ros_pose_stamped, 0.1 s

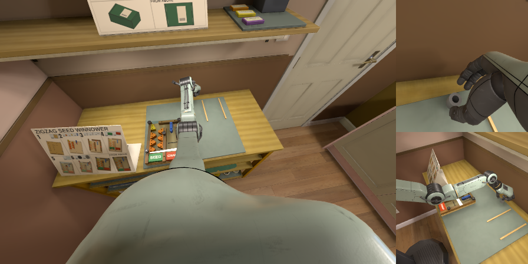R 857 -244 74, 14 11 -98, 62 -78 0, 50, tips 19 22 149, 31 91 150, 8 91 150, -13 49 79. Base. Head -20 57. Camera 96 -24 781, 52 -19 -84, -34 -94 0
pose: {position: {x: 0.8570, y: -0.2444, z: 0.0735}, orientation: {x: -0.940, y: -0.329, z: -0.085, w: 0.030}}
gripper: {position: 0.0501}
thumb: {thumb_x: 0.0194, thumb_y: 0.0216, thumb_z: 0.1486}
index: {index_x: 0.0305, index_y: 0.0911, index_z: 0.1499}
middle: {middle_x: 0.0078, middle_y: 0.0905, middle_z: 0.1497}
ring: {ring_x: -0.0132, ring_y: 0.0485, ring_z: 0.0795}
base: {forward: 0.0000, left: 0.0000, turn_left: 0.000}
head: {pan: -0.350, tilt: 0.990}

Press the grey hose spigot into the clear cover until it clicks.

pose: {position: {x: 0.8574, y: -0.2438, z: 0.0622}, orientation: {x: -0.947, y: -0.308, z: -0.084, w: 0.026}}
gripper: {position: 0.0398}
thumb: {thumb_x: 0.0194, thumb_y: 0.0276, thumb_z: 0.1486}
index: {index_x: 0.0305, index_y: 0.0861, index_z: 0.1499}
middle: {middle_x: 0.0078, middle_y: 0.0855, middle_z: 0.1497}
ring: {ring_x: -0.0132, ring_y: 0.0485, ring_z: 0.0796}
base: {forward: 0.0001, left: 0.0000, turn_left: 0.000}
